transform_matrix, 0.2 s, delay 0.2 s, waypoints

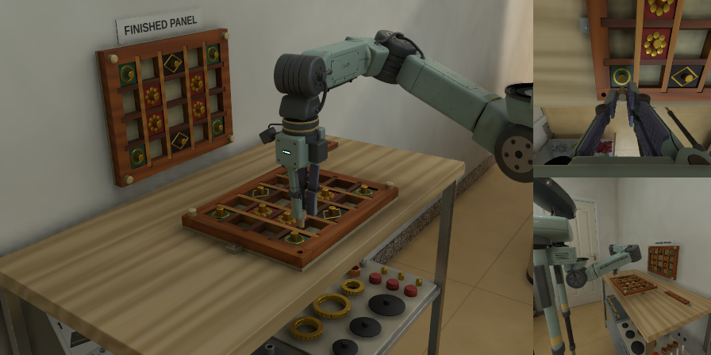R 548 292 98, 0 -1 -100, -1 -100 1, 16. Base. Camera 7 1084 548, 57 -73 -38, -79 -61 -3
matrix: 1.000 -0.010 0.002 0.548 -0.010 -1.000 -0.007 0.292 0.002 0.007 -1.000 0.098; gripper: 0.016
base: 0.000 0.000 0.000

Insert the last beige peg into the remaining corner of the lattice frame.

matrix: 1.000 -0.011 0.002 0.525 -0.011 -1.000 -0.002 0.333 0.002 0.002 -1.000 0.079; gripper: 0.000
